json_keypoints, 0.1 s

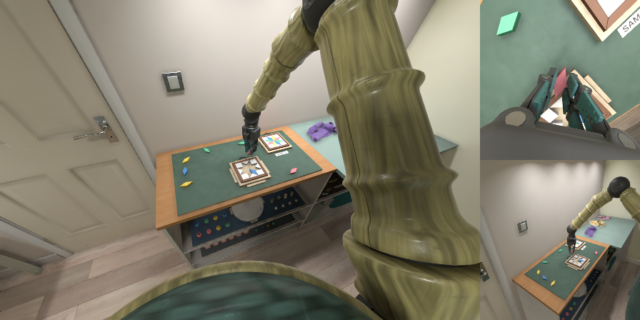R 810 -172 83, 5 -5 -100, -76 -65 -1, 21. Base. Camera 132 -12 642, 73 -10 -68, -14 -99 0
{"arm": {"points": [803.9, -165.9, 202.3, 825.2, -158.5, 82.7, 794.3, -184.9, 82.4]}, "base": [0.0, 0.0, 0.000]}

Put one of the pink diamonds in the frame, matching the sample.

{"arm": {"points": [745.2, -159.1, 200.6, 768.0, -158.3, 81.3, 738.3, -180.4, 81.2]}}
